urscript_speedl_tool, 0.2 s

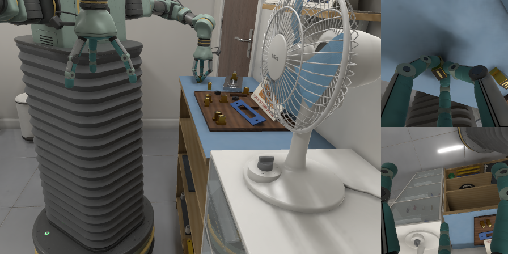R -210 192 705, 0 100 0, 56 0 83, 142, tips 0 -82 147, 71 41 147, -71 41 147. L 73 366 1399, 0 100 0, 89 0 -46, 12, tips 0 5 145, 16 -8 148, -17 -8 148. Base. Camera 391, 2 41 91, 100 -5 0

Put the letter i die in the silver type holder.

speedl(in_tool([0.000, 0.000, 0.000, 0.00, 0.00, 0.00]), a=5) # right
rq_move(0) # right
set_thumb([0.000, 0.000, 0.000]) # right
set_index([0.000, 0.000, 0.000]) # right
set_middle([0.000, 0.000, 0.000]) # right
speedl(in_tool([0.000, 0.000, 0.000, 0.00, 0.00, 0.00]), a=5) # left
rq_move(254) # left
set_thumb([0.000, -0.007, 0.000]) # left
set_index([0.000, 0.000, 0.000]) # left
set_middle([0.000, 0.000, 0.000]) # left
set_base([0.000, 0.000, 0.00])
